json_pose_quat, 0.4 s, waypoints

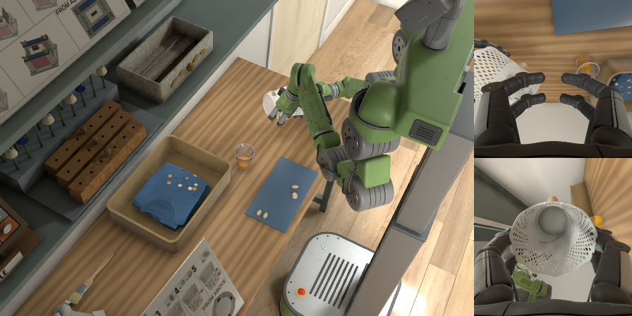R 437 -246 161, 57 81 14, -14 26 -96, 112, tips 18 -65 147, 18 64 147, -18 64 147, -18 -62 147. L 428 -82 217, 25 -7 -97, 14 99 -4, 22, tips 18 19 131, 18 -19 131, -18 -19 131, -18 19 131. Base. Camera -22 1138 1606, 28 -55 -78, -87 -49 3
{"right": {"position": [0.437, -0.246, 0.161], "rotation": [0.742, -0.595, 0.279, -0.129], "gripper": 0.112, "thumb": [0.018, -0.065, 0.147], "index": [0.018, 0.064, 0.147], "middle": [-0.018, 0.064, 0.147], "ring": [-0.018, -0.062, 0.147]}, "left": {"position": [0.428, -0.082, 0.217], "rotation": [0.126, 0.066, 0.989, -0.029], "gripper": 0.022, "thumb": [0.018, 0.019, 0.131], "index": [0.018, -0.019, 0.131], "middle": [-0.018, -0.019, 0.131], "ring": [-0.018, 0.019, 0.131]}, "base": [0.000, 0.000, 0.000]}

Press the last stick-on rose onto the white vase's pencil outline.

{"right": {"position": [0.437, -0.246, 0.162], "rotation": [0.755, -0.555, 0.347, -0.039], "gripper": 0.097, "thumb": [0.018, -0.038, 0.150], "index": [0.020, 0.022, 0.148], "middle": [-0.016, 0.021, 0.148], "ring": [-0.016, -0.026, 0.148]}, "left": {"position": [0.371, -0.014, 0.136], "rotation": [0.130, -0.109, 0.985, 0.021], "thumb": [0.018, 0.019, 0.130], "index": [0.018, -0.020, 0.131]}}
